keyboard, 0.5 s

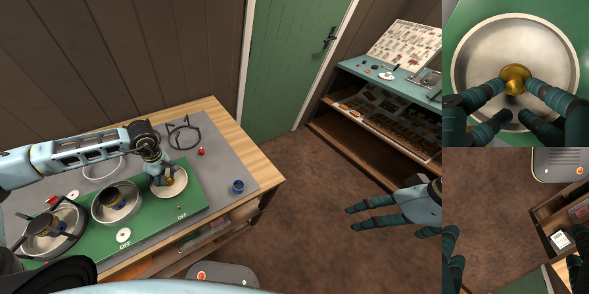R 371 392 104, 0 100 -1, -99 0 11, 112, tips 19 -66 131, 19 66 131, -19 66 131, -19 -66 131. L -211 540 300, 0 100 0, -43 0 -90, 19, tips 19 18 131, 19 -18 131, -19 -11 129, -19 11 128. Base. Camera 611, 0 77 64, 100 0 0

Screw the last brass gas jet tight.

L> d4 r1 s18 q61 z6 index 0 -1 0 middle 0 -6 2 ring 0 6 2
